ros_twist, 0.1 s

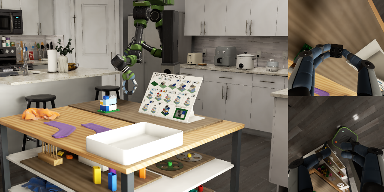R 346 -174 1121, 0 0 -100, -79 -62 0, 21, tips 0 -19 129, 12 18 131, -12 18 131. L 10 702 1004, -6 -2 -100, -98 -21 6, 25, tips 0 22 144, 12 -20 146, -12 -20 147. Base. Camera -858 3006 1410, 31 -94 -18, -95 -31 0

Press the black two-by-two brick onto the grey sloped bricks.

right_twist: {linear: {x: 0.000, y: 0.000, z: 0.000}, angular: {x: 0.00, y: 0.00, z: 0.00}}
right_gripper: {position: 0.021}
right_thumb: {thumb_x: 0.000, thumb_y: 0.000, thumb_z: 0.000}
right_index: {index_x: 0.000, index_y: 0.000, index_z: 0.000}
right_middle: {middle_x: 0.000, middle_y: 0.000, middle_z: 0.000}
left_twist: {linear: {x: 0.124, y: 0.177, z: 0.104}, angular: {x: -0.02, y: -0.11, z: -0.92}}
left_gripper: {position: 0.011}
left_thumb: {thumb_x: 0.000, thumb_y: 0.000, thumb_z: 0.000}
left_index: {index_x: 0.000, index_y: 0.000, index_z: 0.000}
left_middle: {middle_x: 0.000, middle_y: 0.000, middle_z: 0.000}
cmd_vel: {linear: {x: 0.000, y: 0.000}, angular: {z: 0.00}}
